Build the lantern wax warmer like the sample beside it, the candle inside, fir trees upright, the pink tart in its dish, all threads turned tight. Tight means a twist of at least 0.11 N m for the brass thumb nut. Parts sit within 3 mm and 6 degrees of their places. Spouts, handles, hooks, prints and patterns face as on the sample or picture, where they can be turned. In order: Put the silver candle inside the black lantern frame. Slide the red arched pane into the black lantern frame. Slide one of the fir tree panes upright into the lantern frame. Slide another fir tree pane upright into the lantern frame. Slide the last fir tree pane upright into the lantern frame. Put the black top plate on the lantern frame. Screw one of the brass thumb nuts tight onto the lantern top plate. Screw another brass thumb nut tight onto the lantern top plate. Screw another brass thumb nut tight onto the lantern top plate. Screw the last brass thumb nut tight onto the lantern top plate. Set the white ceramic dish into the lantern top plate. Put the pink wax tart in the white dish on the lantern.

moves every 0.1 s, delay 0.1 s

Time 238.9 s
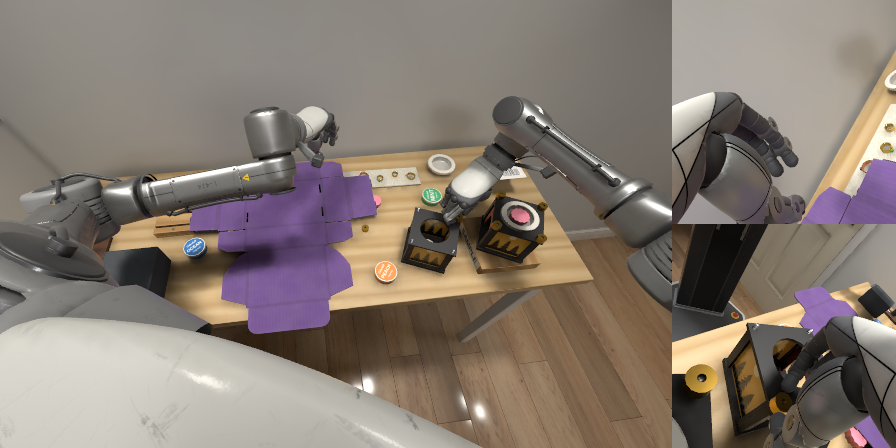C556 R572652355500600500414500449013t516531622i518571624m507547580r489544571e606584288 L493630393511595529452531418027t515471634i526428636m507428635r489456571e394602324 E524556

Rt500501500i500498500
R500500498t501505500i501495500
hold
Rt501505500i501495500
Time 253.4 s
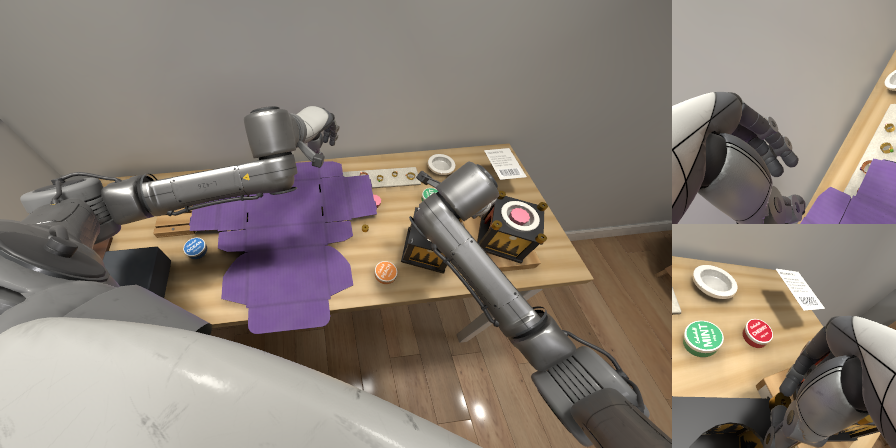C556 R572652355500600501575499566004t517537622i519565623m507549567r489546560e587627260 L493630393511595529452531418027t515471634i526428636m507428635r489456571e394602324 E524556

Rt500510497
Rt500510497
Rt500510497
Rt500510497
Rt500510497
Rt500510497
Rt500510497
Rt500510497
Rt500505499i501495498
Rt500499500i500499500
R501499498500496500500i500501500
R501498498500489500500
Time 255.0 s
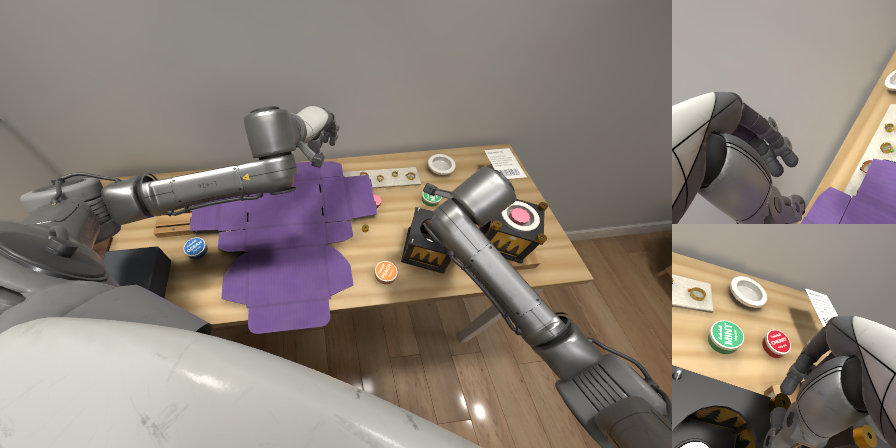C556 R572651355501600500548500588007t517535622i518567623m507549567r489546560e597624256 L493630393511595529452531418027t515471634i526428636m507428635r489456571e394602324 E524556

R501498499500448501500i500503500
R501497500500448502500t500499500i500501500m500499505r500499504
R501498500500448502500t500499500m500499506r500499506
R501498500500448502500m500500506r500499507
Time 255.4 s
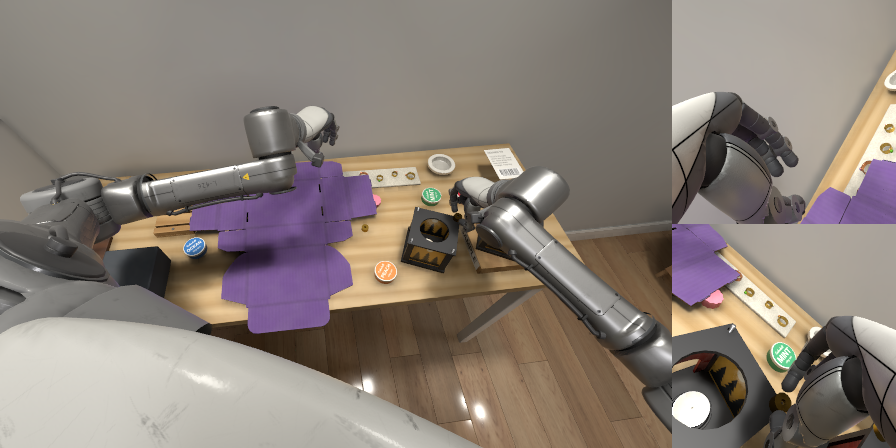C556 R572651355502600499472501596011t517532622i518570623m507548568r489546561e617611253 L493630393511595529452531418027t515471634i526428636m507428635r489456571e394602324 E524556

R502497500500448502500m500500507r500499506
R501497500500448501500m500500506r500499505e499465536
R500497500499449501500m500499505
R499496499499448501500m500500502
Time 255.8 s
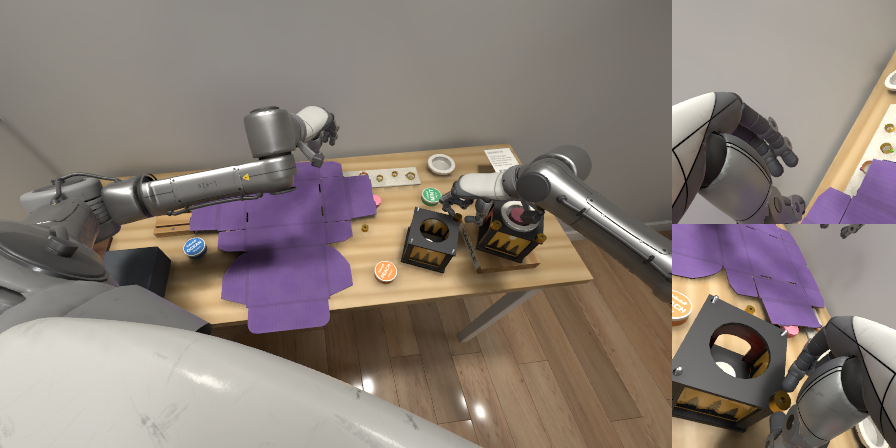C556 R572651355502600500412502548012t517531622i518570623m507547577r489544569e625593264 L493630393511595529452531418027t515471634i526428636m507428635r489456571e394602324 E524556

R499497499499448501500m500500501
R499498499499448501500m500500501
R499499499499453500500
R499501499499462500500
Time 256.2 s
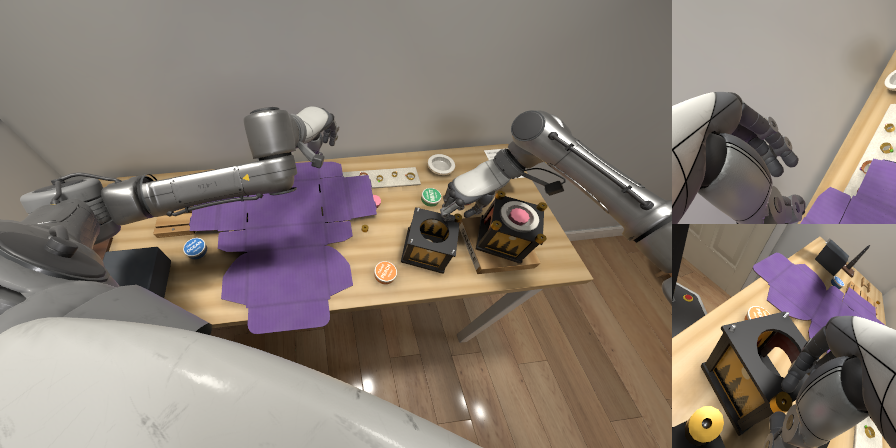C556 R572651355500600501404500472012t517531622i518570623m507547579r489544571e613585282 L493630393511595529452531418027t515471634i526428636m507428635r489456571e394602324 E524556

R499501498499475500500
R500499497499489499500
hold
hold
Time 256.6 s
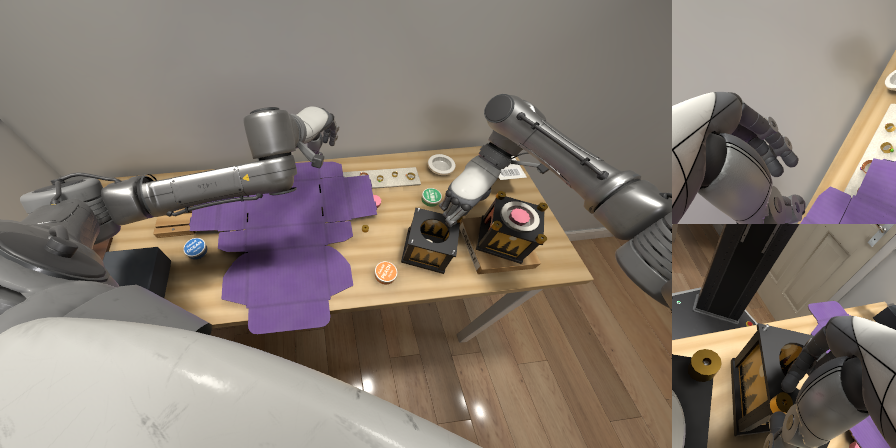C556 R572652355500600500422500437011t517531622i518570623m507547580r489544571e603583290 L493630393511595529452531418027t515471634i526428636m507428635r489456571e394602324 E524556

R500499499
hold
hold
R500500499t500503500i500497500
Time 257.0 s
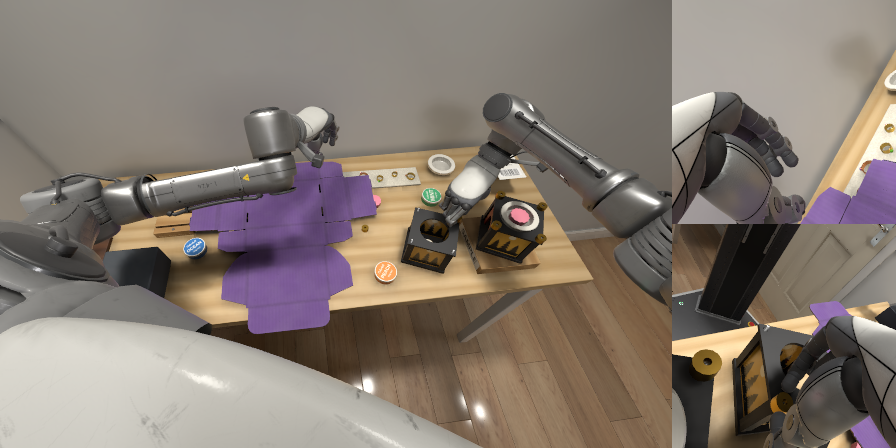C556 R572652355500600500422500437011t517531622i518570623m507547580r489544571e603582291 L493630393511595529452531418027t515471634i526428636m507428635r489456571e394602324 E524556

Rt500504500i500495500
Rt501504500
R500499498501501500500t501504500i501495500
Rt501504500i500501500
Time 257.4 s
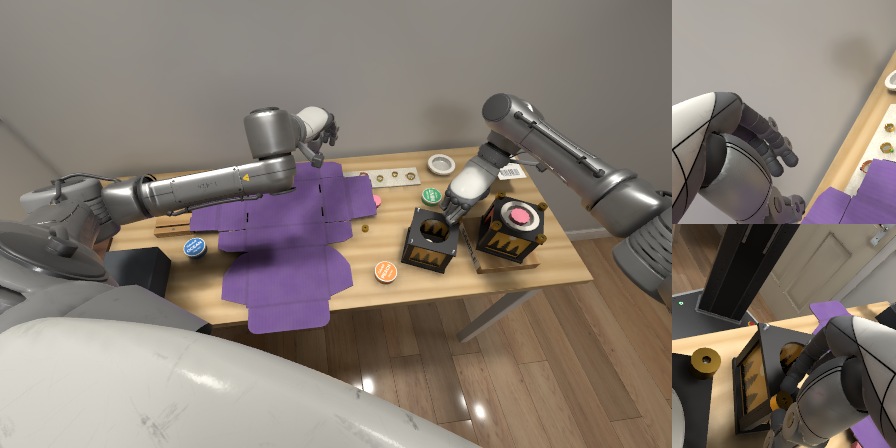C556 R572652355500600500422500437006t517535622i518567624m507547580r489544571e603583291 L493630393511595529452531418027t515471634i526428636m507428635r489456571e394602324 E524556

R501499499500502500500t500501500i500498499
R501499499500503500500t500505498i501494497m500500498r500500498
R500499498500506500500t501509497i502488495m500500496r500500497
R501499498500514500500t501510496i502488494r500500497
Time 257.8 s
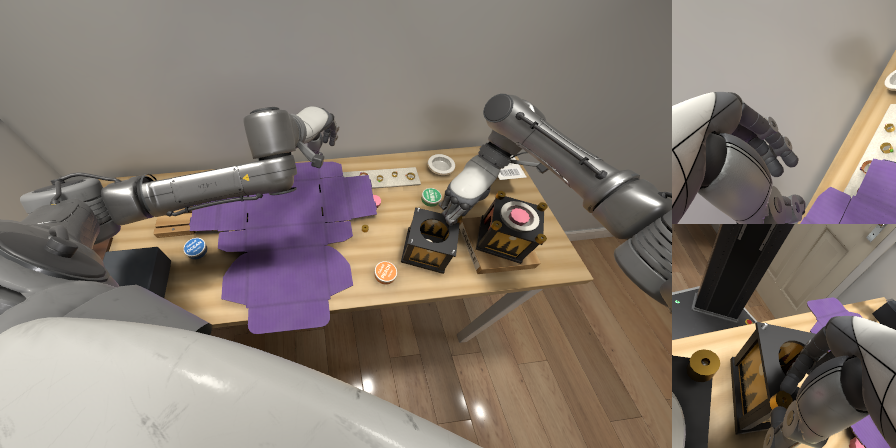C556 R572652355500600500420500440005t517536622i518567624m507547580r489544571e603583291 L493630393511595529452531418027t515471634i526428636m507428635r489456571e394602324 E524556

R501499498500523500500t501511496i502489495m500500497r500500497
R501499499501535501500t501511496i502489495m500500497r500500497e528509475
R502499499501545501500t501511497i502489496m500500497r500500497
R502499498501549501500t501510497m500500497r500500497
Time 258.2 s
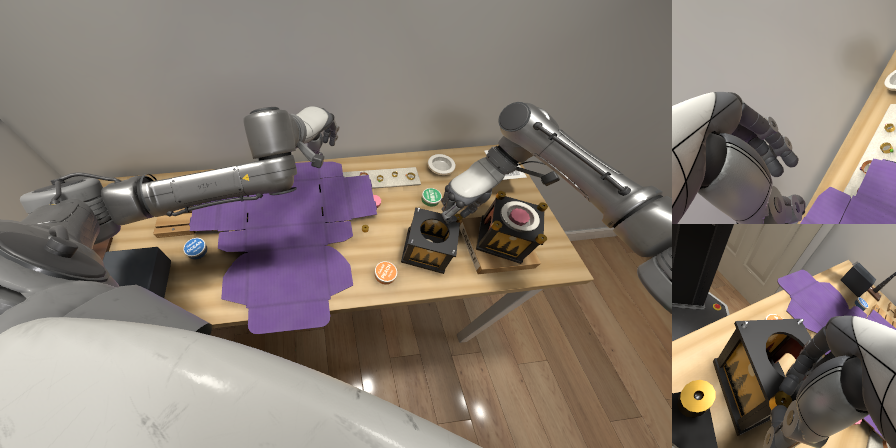C556 R572652355501600500404501471004t517537621i519565623m507547575r489544566e612585283 L493630393511595529452531418027t515471634i526428636m507428635r489456571e394602324 E524556

R502499498501550500500t501510497m500500497r500501497
R501499498501550500500t501510497m500500497r500501497
R501499498501550501500t501510497i502488495m500500497
R501500498502550501500t501510497m500501497r500501498
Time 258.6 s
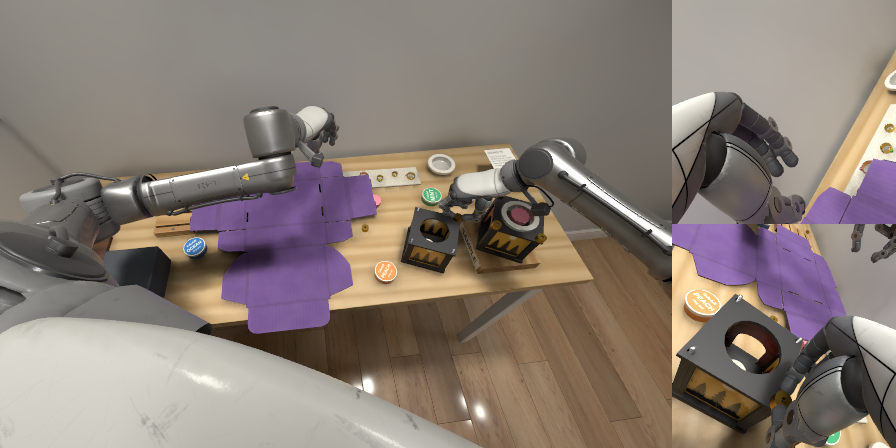C556 R572652356502600499410502543003t517537622i519565624m507547571r489545563e624591266 L493630393511595529452531418027t515471634i526428636m507428635r489456571e394602324 E524556

R500500498502549501500t501510497e490538472
R500499498501550500500t501510497r500501499
R500499499501550500500t501510496m500501499
R500500499502550499500t501510496
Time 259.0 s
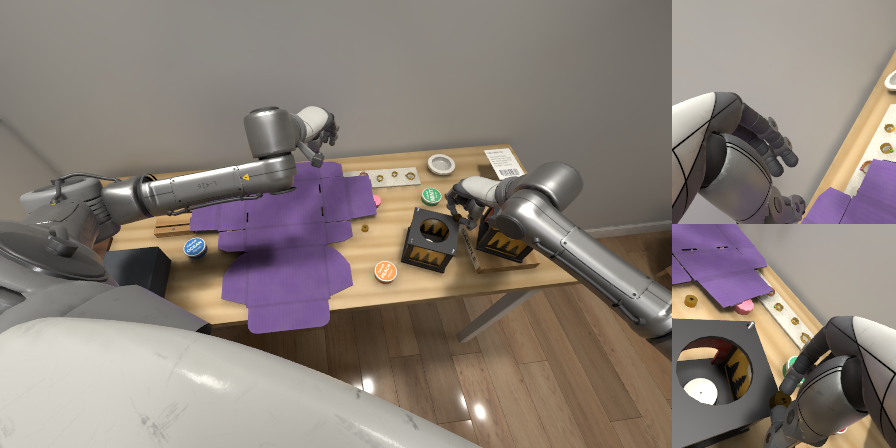C556 R572652355500600499464501593004t517537622i519565624m507548568r489546561e621606254 L493630393511595529452531418027t515471634i526428636m507428635r489456571e394602324 E524556

R499500498501550499500
R499499498501551499500
R500499499500549499500
R499499499500541499500
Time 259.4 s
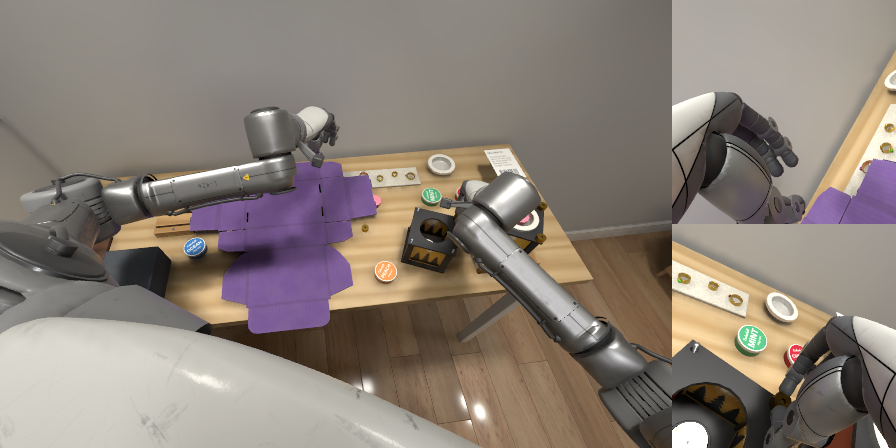C556 R572652355499600500538500593005t517536622i519565624m507549568r489546561e603622254 L493630393511595529452531418027t515471634i526428636m507428635r489456571e394602324 E524556

R499499498500531498500e469506517
R500499498500517498500
hold
hold
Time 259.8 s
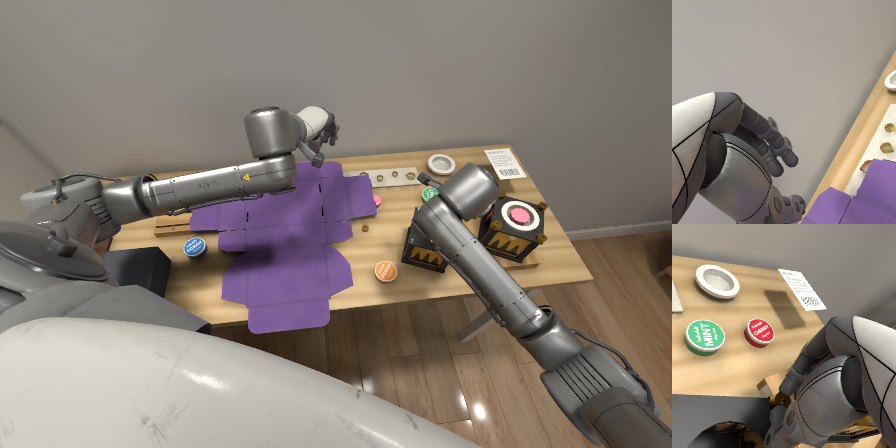C556 R572652355500600501575500566005t517536622i519564624m507549568r489546561e590626260 L493630393511595529452531418027t515471634i526428636m507428635r489456571e394602324 E524556

R500499499t501509497i501492496
R500499499500498500500t500503499i500497499
R500498499500493500500t500499500i500501500
R500497499500485500500
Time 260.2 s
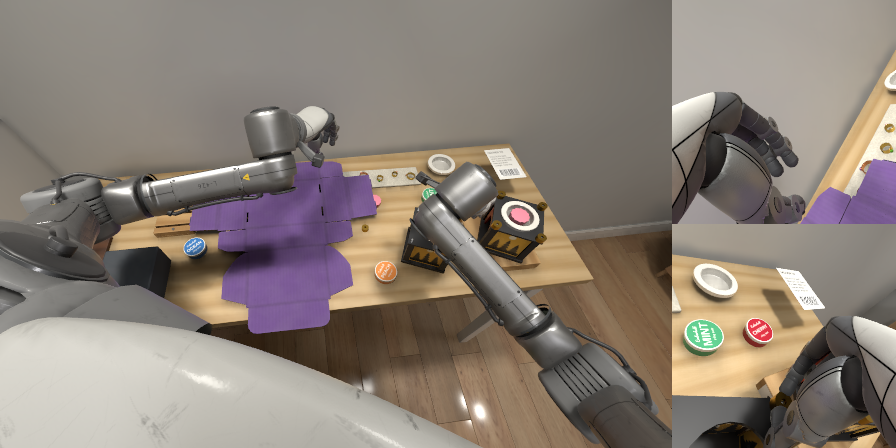C556 R572652355500600500575500567005t517536622i518565624m507549568r489546561e590626260 L493630393511595529452531418027t515471634i526428636m507428635r489456571e394602324 E524556

R501496499500470500500t500499500
R501496499500456500500t500499500i500500499e545483485
R501497499500450501500t500497500i500503500e550475486
R501498499500449501500t500496500i500504500
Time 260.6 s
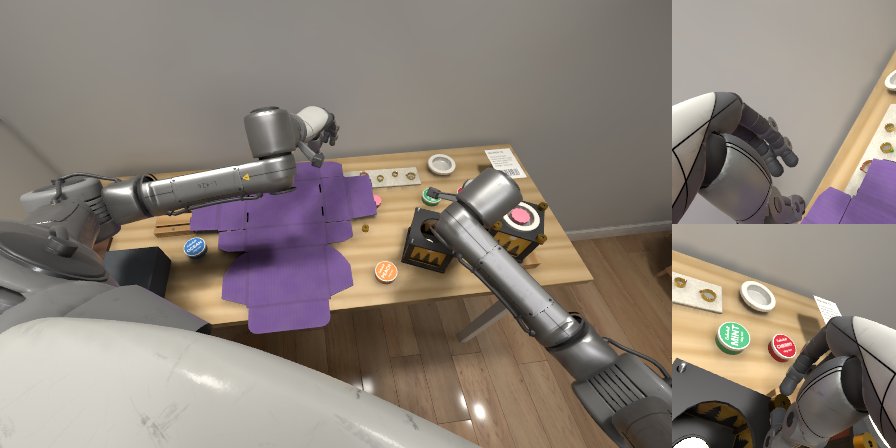C556 R572651355501600500540500592007t517534622i519566624m507549568r489546561e602622255 L493630393511595529452531418027t515471634i526428636m507428635r489456571e394602324 E524556

R501499499500449501500t500498500i500504500m500499502r500499502
R500498499500450502500t500499500m500498507r500499505
R501498499500450502500t500499500i499501500m500498508r500499506
R501498499500449502500m500499508r500499506
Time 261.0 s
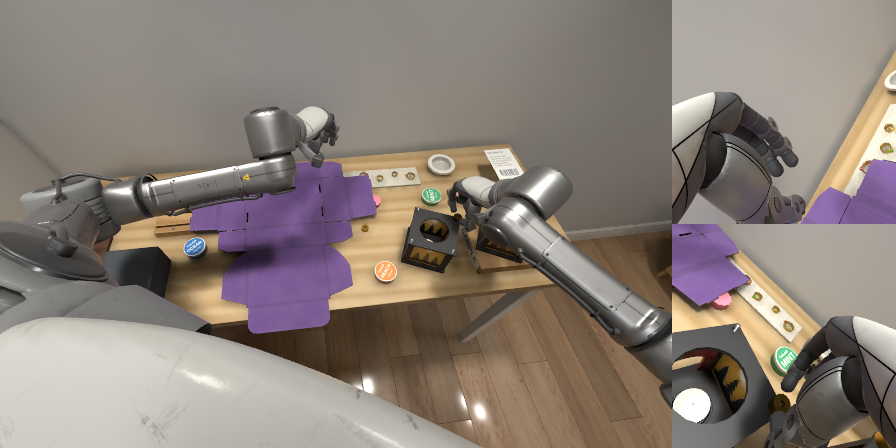C556 R571651355502600500456501590011t517531622i519571624m507547572r489545564e624602256 L493630393511595529452531418027t515471634i526428636m507428635r489456571e394602324 E524556

R502498500499449501500m500500506r500499505e508459532
R501497500499450501500r500499504
R499497500499449502500r500499503
R499497500499449501500
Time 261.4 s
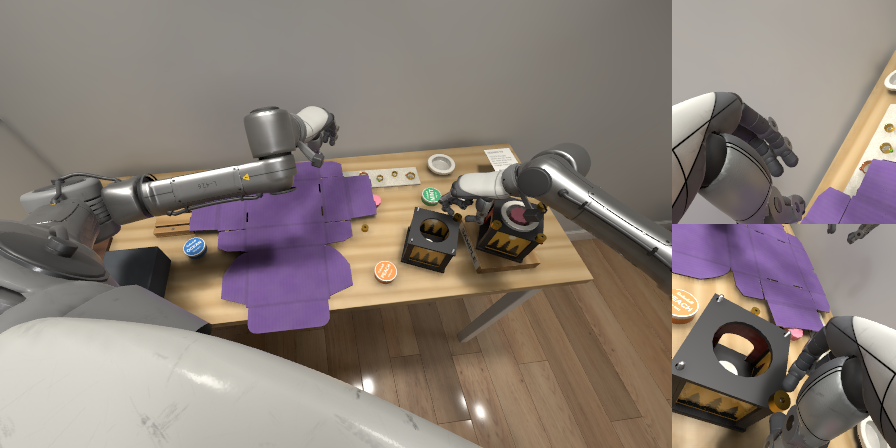C556 R572651355502600500410502543012t516531622i518571624m507546579r489544570e625590266 L493630393511595529452531418027t515471634i526428636m507428635r489456571e394602324 E524556

R498498499499449501500
R498499498499450501500
R498500498499458500500m500500501
R499501498499469499500
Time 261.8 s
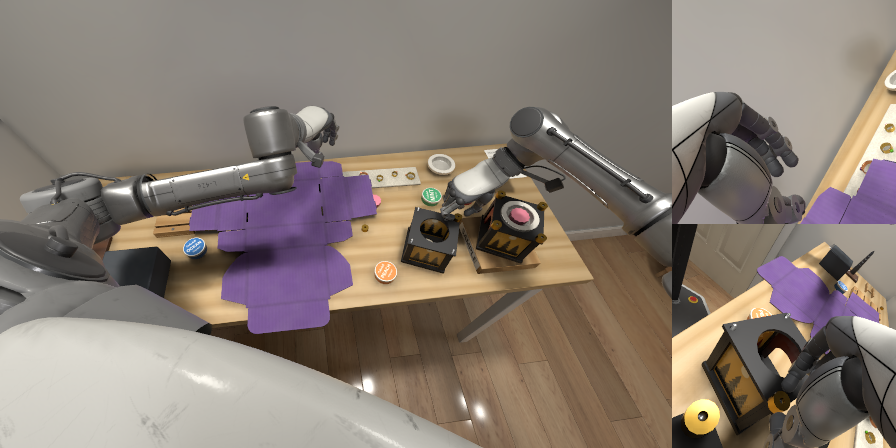C556 R572651356500600501405500469012t516531622i518571624m507547579r489543571e612584283 L493630393511595529452531418027t515471634i526428636m507428635r489456571e394602324 E524556

R500501498499483499500
hold
hold
hold
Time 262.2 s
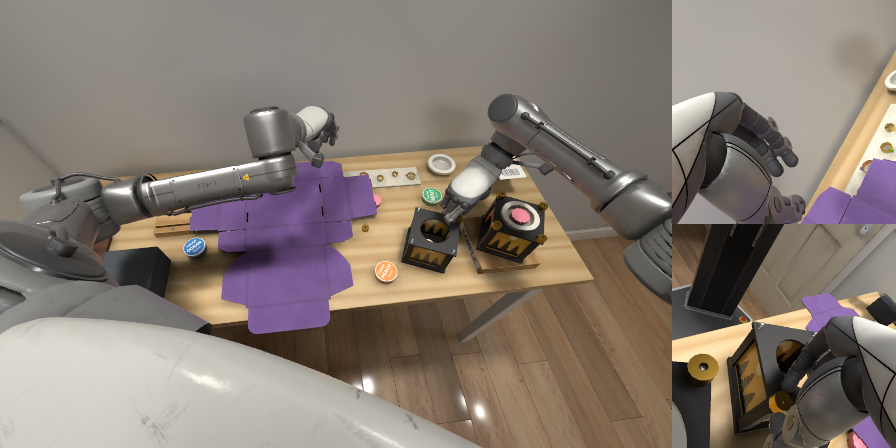C556 R572652355500600500418500443012t516531622i518571624m507546580r489543571e605582290 L493630393511595529452531418027t515471634i526428636m507428635r489456571e394602324 E524556

Re493507501
R500499499500499500500e488516499
R500499498e486520498
Re486520497
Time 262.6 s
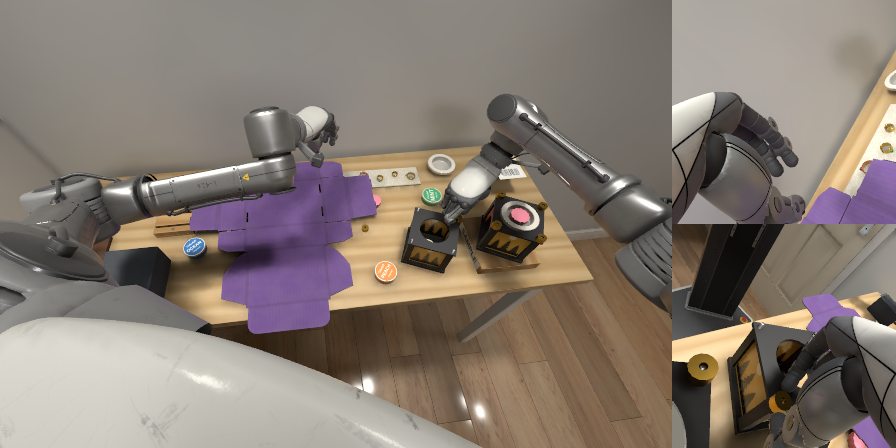C556 R572652356500600500418500442012t516531622i518571624m507546580r489543571e602588289 L493630393511595529452531418027t515471634i526428636m507428635r489456571e394602324 E524556

Re486516499
hold
hold
Ri500499500
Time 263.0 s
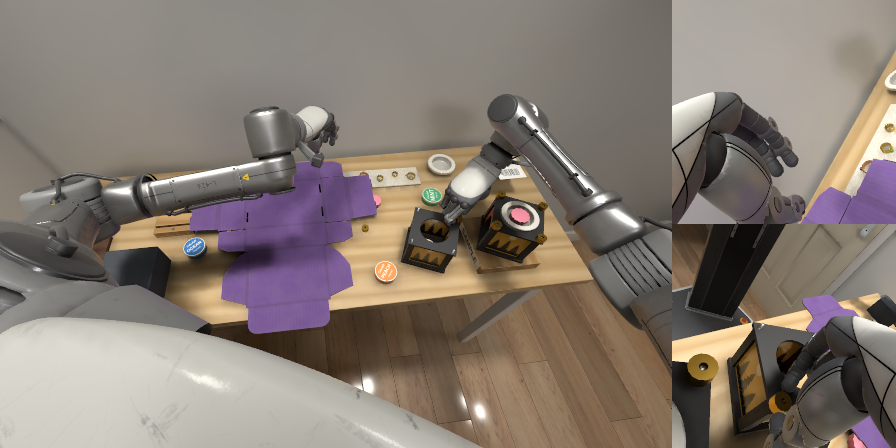C556 R572652355500600500418500442012t516531622i518571624m507546580r489543571e599592288 L493630393511595529452531418027t515471634i526428636m507428635r489456571e394602324 E524556

R501500497t501504500i501495500
R501500497500501500500
Rt501504500i501495500
Rt500504501i500495500
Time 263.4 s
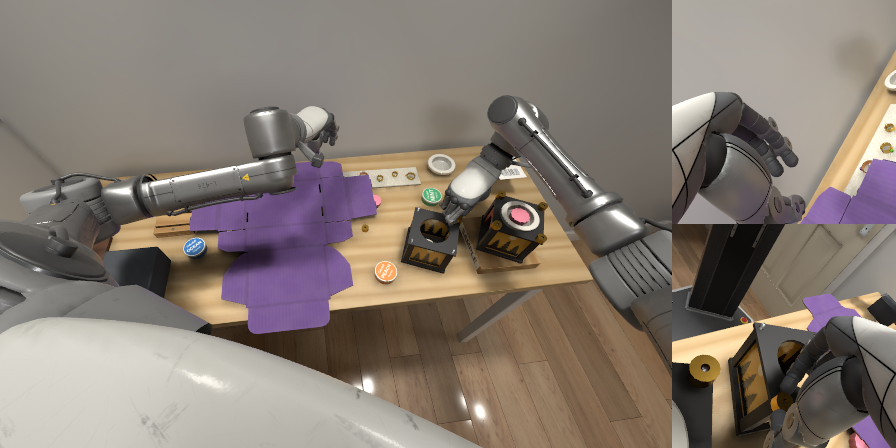C556 R572652355500600500418500443007t517534622i519567624m507546580r489543571e599593288 L493630393511595529452531418027t515471634i526428636m507428635r489456571e394602324 E524556

Rt501504500i500500499
Rt500507498i501492496m500501499r500500499
R500499498500501500500t501515493i503484491m500500497r500500497
R500499498500503500500t502522490i504477487m500500496
R500498498501505500500t502521491i504479488r500500497
R500498498501511500500t502521491i504479488m500500497r500500497
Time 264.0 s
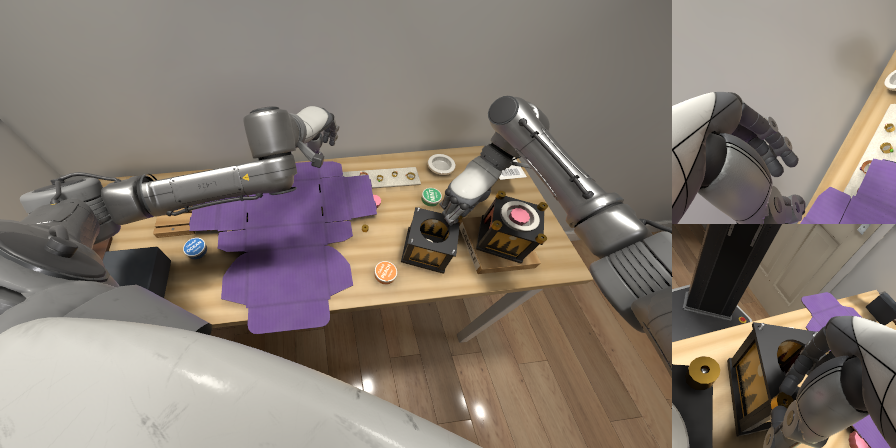C556 R572652355500600499417500444004t517536621i519565623m507547577r489543569e600593287 L493630393511595529452531418027t515471634i526428636m507428635r489456571e394602324 E524556

R501498498500518500500t502522491m500500497r500500497
R501499498500528500500t502522491m500500497r500500497
R501499499501535500500t502519493i504481490m500500497r500501497
R501499499501538500500t501516494i503484492m500500497r500501497
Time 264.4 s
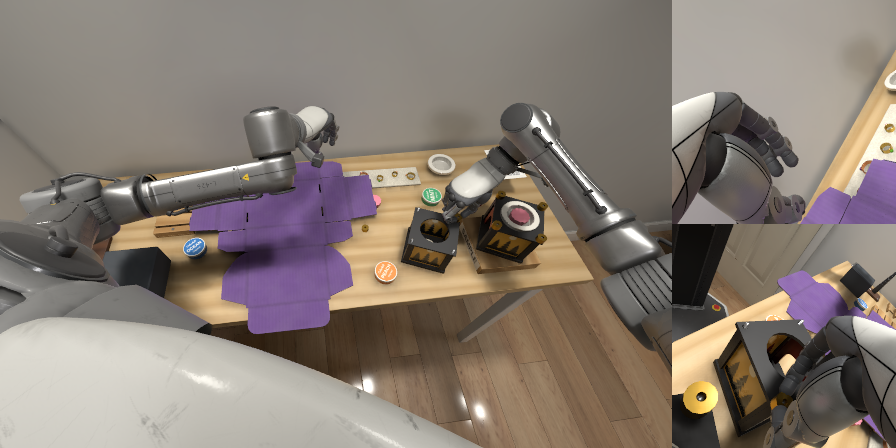C556 R572652355500600499405500469003t517536621i519565623m507547574r489543565e604598281 L493630393511595529452531418027t515471634i526428636m507428635r489456571e394602324 E524556

R501499498500539500500t502518494i504482491m500500497r500501497
R501499498500540500500t501520492i504480489m500500497
R501500498501539500500t502521491i503478487m500501497r500501498
R500500498501539500500t502522491i497479488
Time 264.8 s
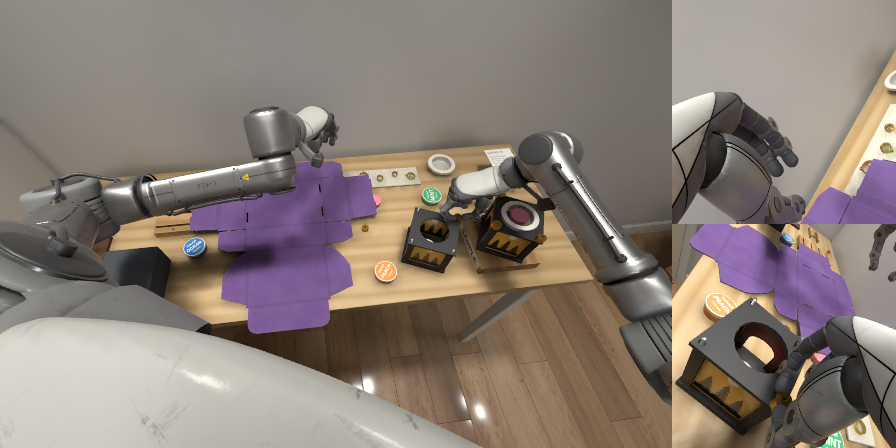C556 R572652355501600499404501527002t518537622i526563623m507547570r489544562e610608266 L493630393511595529452531418027t515471634i526428636m507428635r489456571e394602324 E524556

R501500500501539500500t503522491i501478487m500501499r499502499e489527473
R501500500501539500500t503522491m500501499
R501501499501539500500t503522490
R502501499501539500500t503522491
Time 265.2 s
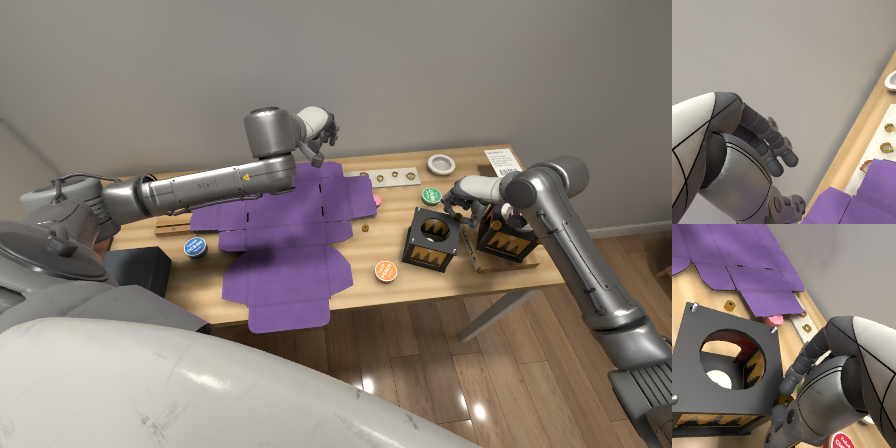C556 R572652355500600499436501577003t517537622i519564624m507548568r489546560e607619254 L493630393511595529452531418027t515471634i526428636m507428635r489456571e394602324 E524556

R502501499500539500500t503522491
R501501498500539499500t503522491
R500501498500537499500t503522491
R500501498500532499500t503523490
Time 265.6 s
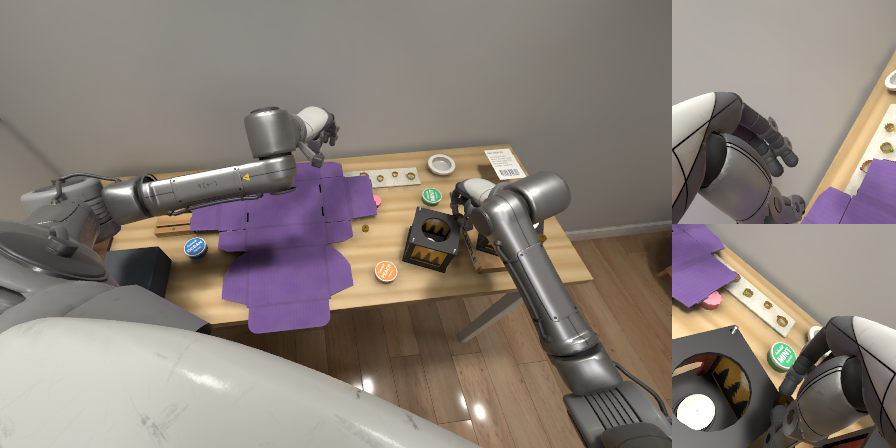C556 R572652355500600500489500599004t517537622i519564624m507549567r488547560e593630249 L493630393511595529452531418027t515471634i526428636m507428635r489456571e394602324 E524556

R500501498500524499500t503523490e485504505
R500501498500513499500t503523490
R500501498t503523490
Rt503523490
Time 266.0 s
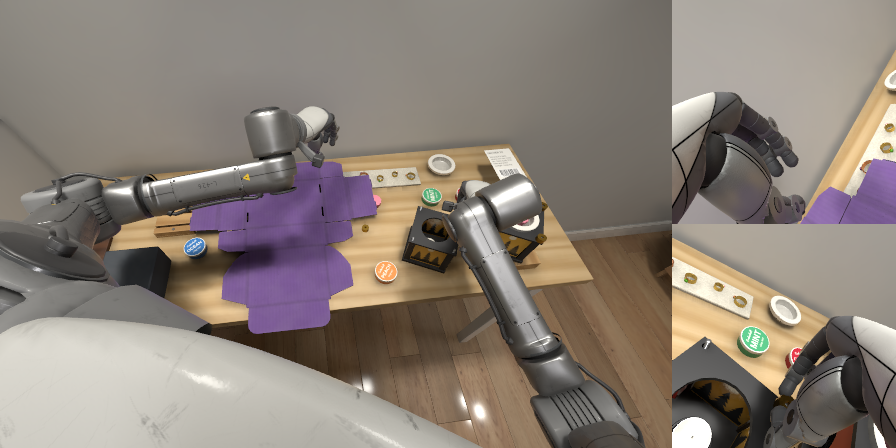C556 R572652355500600500525499597004t517536622i519564624m507549567r488547560e585633250 L493630393511595529452531418027t515471634i526428636m507428635r489456571e394602324 E524556

Rt503523490
Rt503523490
Rt502518493i503483491
Rt501506498i501494497
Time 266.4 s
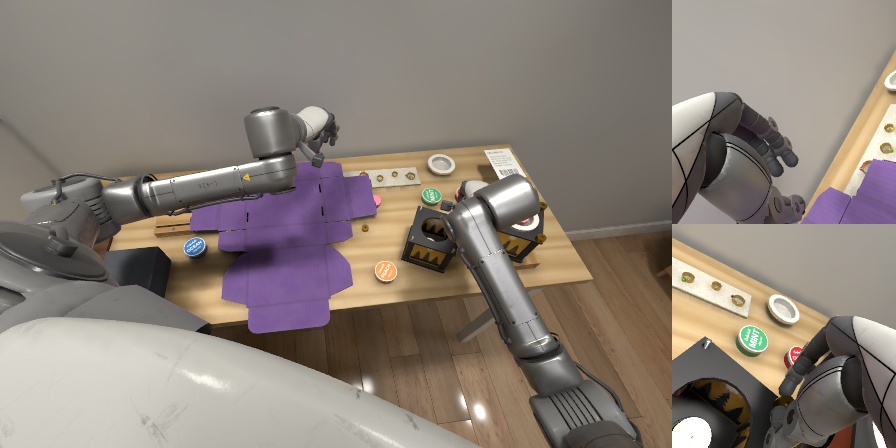C556 R572652355501600500525499597004t517536622i519564624m507549567r488547560e585633250 L493630393511595529452531418027t515471634i526428636m507428635r489456571e394602324 E524556

Rt500499500i500501500
hold
Rt500499500i500501500
Rt500499500i500501500
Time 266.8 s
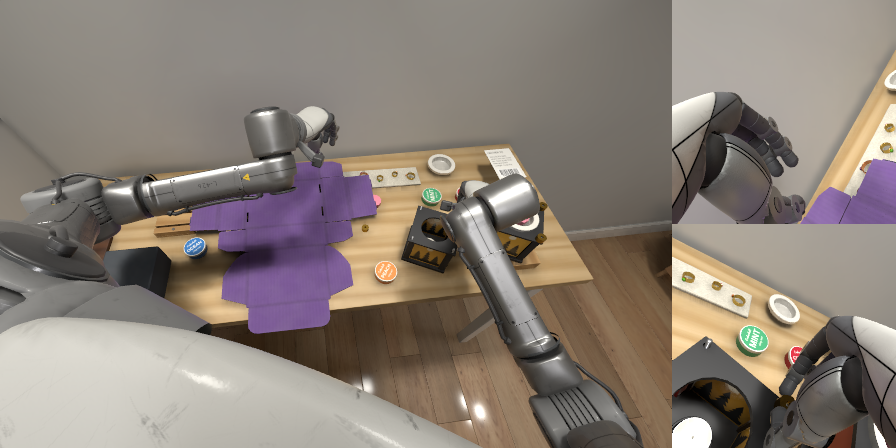C556 R572652355501600500525500597006t517535622i519565624m507549567r488547560e585633250 L493630393511595529452531418027t515471634i526428636m507428635r489456571e394602324 E524556

Rt500497500i500503500
Rt499495500i499506500m500499504r500499503
Ri499505500m500498507r500499506
Rt500498500m500498508
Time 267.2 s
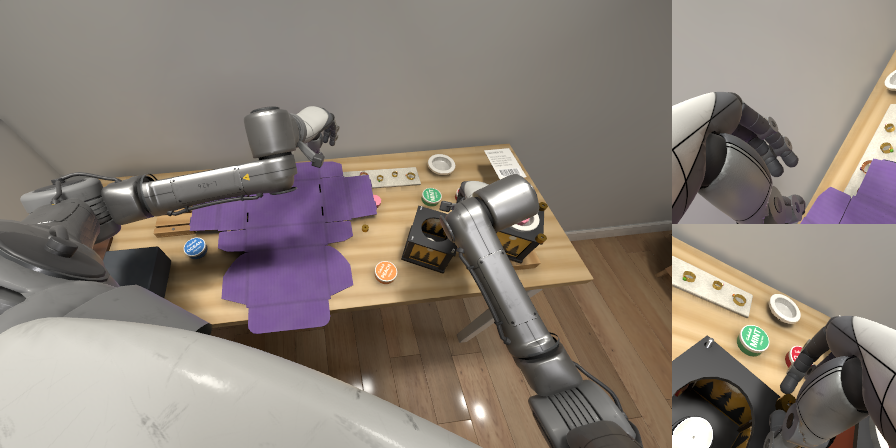C556 R572653355501600500525500597011t517532622i518570624m507548569r489546562e585633250 L493630393511595529452531418027t515471634i526428636m507428635r489456571e394602324 E524556

Rm500499508r501499506
R501497498m500500506r501499505
R502496498r501498504
R503497498i500499500r500499503
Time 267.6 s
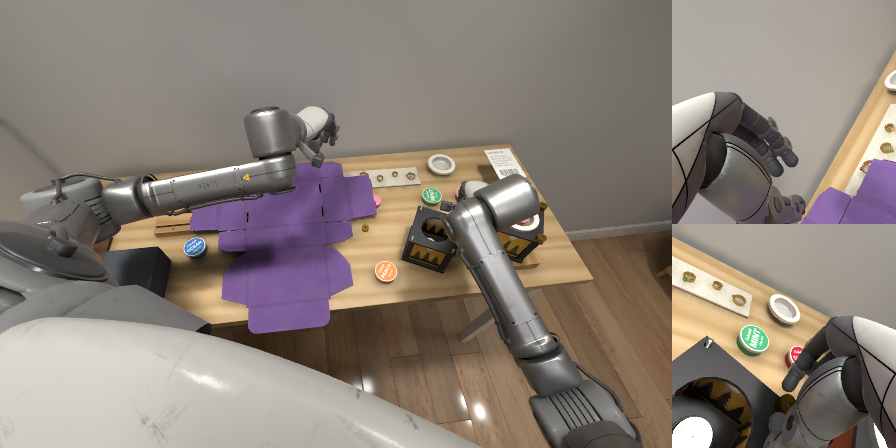C556 R572652355501600500525500597012t516530622i518571624m507546579r489544569e585633250 L493630393511595529452531418027t515471634i526428636m507428635r489456571e394602324 E524556

R503499498
R502500498
hold
hold
Rt500501500i500498500
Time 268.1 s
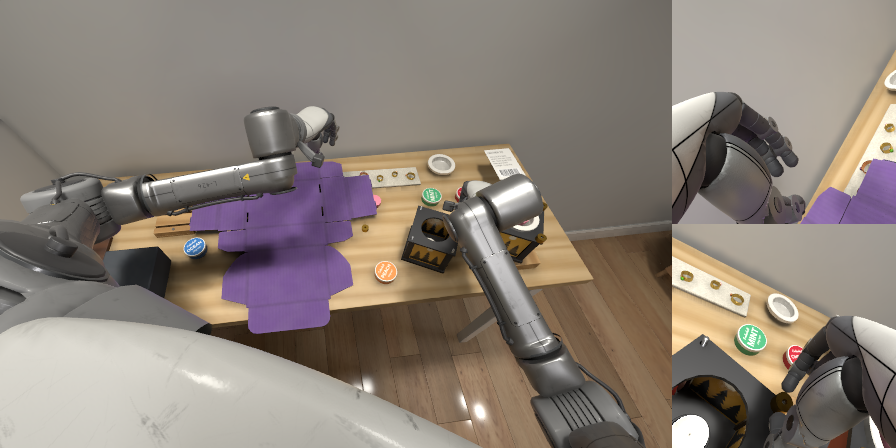C556 R573652355501600500525500597012t516531622i518571624m507546580r489544571e586633250 L493630393511595529452531418027t515471634i526428636m507428635r489456571e394602324 E524556

Rt501505500i501494500
R501500499
Rt501505500i501494499
Rt501505500i500500499
Rt500506498i501492497m500501499r500500499
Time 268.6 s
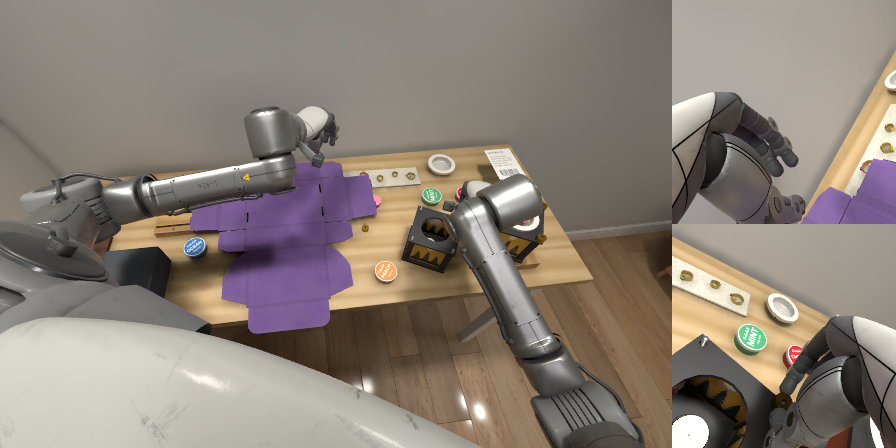C556 R573652355501600500525500597006t517535622i519566624m507546580r489544571e586633250 L493630393511595529452531418027t515471634i526428636m507428635r489456571e394602324 E524556

Rt501513495i502485493m500500497r500500497
Rt502520492i504479489m500500496
Rt502520492i505479488r500500497
Rt502521491i505479488m500500497r500500497
R501499498t502521491m500500497r500500497
